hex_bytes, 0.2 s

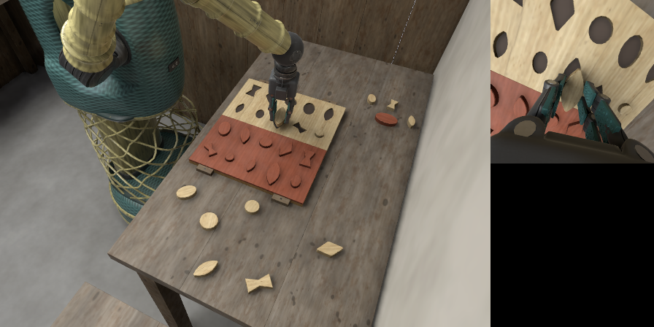R 112 790 835, 0 100 0, 97 0 -25, 33. Base. Camera 852, 0 78 62, 100 0 0

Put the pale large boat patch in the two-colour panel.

8237BC8247ED7F879BC90800800800
